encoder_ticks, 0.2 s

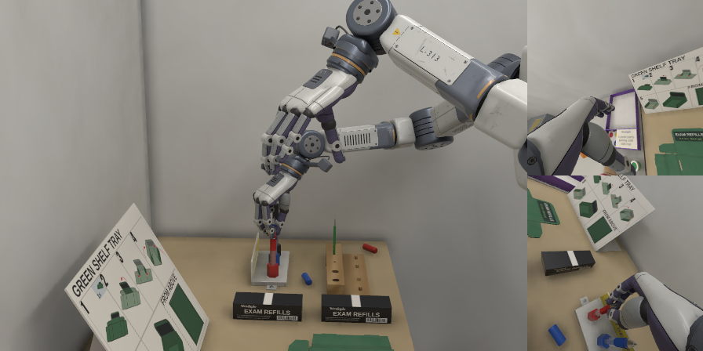R joints -26 60 24 96 73 -53 -18, 430 -553 129, -1 -1 -100, 99 13 -1, 3, tips 14 38 125, 25 56 126, 6 55 125, -10 41 57, -21 41 51. L joints 91 12 -66 83 53 -98 61, 624 -9 452, 0 0 -100, -100 0 0, 96, tips 15 12 123, 21 -106 124, 4 -106 125, -13 -107 122, -28 -104 102. Torso joints 851. Base. Camera 1090 915 718, -38 -88 -27, -92 40 0
1752,2731,2322,3135,2880,1451,1844,3,14,38,125,25,56,126,6,55,125,-10,41,57,-21,41,51,3088,2182,1294,2990,2654,929,2740,96,15,12,123,21,-106,124,4,-106,125,-13,-107,122,-28,-104,102,851,0,0,2048

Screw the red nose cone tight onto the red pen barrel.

1781,2660,2311,3230,2559,1382,2271,0,17,51,121,22,48,123,6,50,123,-10,43,56,-21,42,51,3086,2183,1293,2990,2653,931,2740,96,15,12,123,21,-106,124,4,-106,125,-13,-107,122,-28,-104,102,852,0,0,2048
